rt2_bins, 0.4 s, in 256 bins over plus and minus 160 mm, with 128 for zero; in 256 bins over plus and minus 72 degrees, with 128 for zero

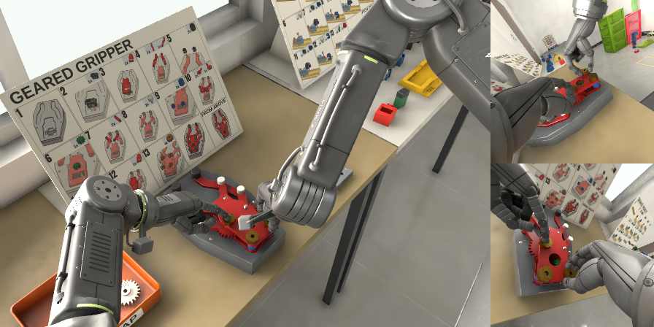R 433 -86 75, 0 1 -100, 75 -66 -1, 12, tips 11 27 104, 20 51 105, 5 51 105, -9 36 47, -18 35 43. L 514 3 65, -32 -17 -93, 14 97 -22, 0, tips 27 -65 79, 24 -93 102, 4 -33 54, -8 -31 50, -19 -31 46. Base. Camera 199 316 701, 40 -56 -72, -80 -59 1

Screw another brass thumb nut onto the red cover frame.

0 128 128 129 128 128 125 251 129 126 129 128 128 128 128 128 128 128 127 131 128 128 130 128 128 128 128 128 128 255 128 128 128 128 128 128 128 128 128 128 128 128 128 128 128 128 128 128
